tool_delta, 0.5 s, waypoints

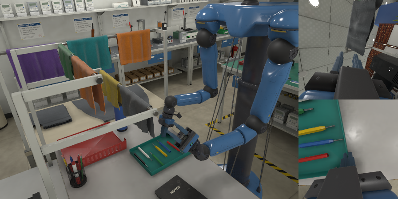R 46 814 1124, -24 96 -16, -57 0 82, 3. L 73 503 727, -60 -76 -24, -66 64 -40, 31. Base. Camera 834, -2 45 89, 100 5 0

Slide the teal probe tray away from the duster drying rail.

R468530491499495504497 L500500500
